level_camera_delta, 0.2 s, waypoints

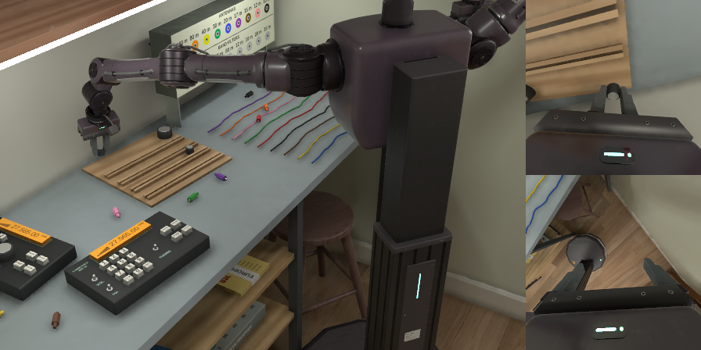R 586 709 1844, 0 100 0, 95 0 31, 110. L -507 957 1687, -16 96 23, -84 -1 -55, 24. Base. Camera 1038, -1 53 85, 100 3 0

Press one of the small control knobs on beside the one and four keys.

R500500499500500500500 L509480456500497499476 B500500500
